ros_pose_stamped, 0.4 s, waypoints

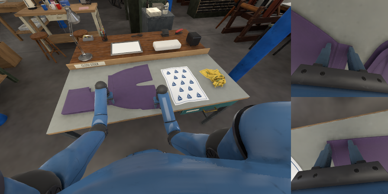R 495 -208 842, 1 0 -100, 0 100 0, 45. L 611 206 843, 1 0 -100, 0 100 0, 45. Base. Head -11 55. Camera 102 -14 1586, 56 -11 -82, -20 -98 0
right_pose: {position: {x: 0.4946, y: -0.2082, z: 0.8416}, orientation: {x: 0.000, y: 1.000, z: -0.001, w: 0.003}}
right_gripper: {position: 0.0449}
left_pose: {position: {x: 0.6115, y: 0.2057, z: 0.8430}, orientation: {x: 0.000, y: 1.000, z: 0.001, w: 0.004}}
left_gripper: {position: 0.0450}
base: {forward: 0.0000, left: 0.0000, turn_left: 0.000}
head: {pan: -0.197, tilt: 0.962}

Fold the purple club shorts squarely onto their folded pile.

right_pose: {position: {x: 0.4948, y: -0.2078, z: 0.8370}, orientation: {x: 0.000, y: 1.000, z: 0.000, w: -0.003}}
left_pose: {position: {x: 0.6110, y: 0.2054, z: 0.8385}, orientation: {x: 0.000, y: 1.000, z: 0.000, w: 0.003}}
base: {forward: -0.0002, left: 0.0001, turn_left: 0.000}
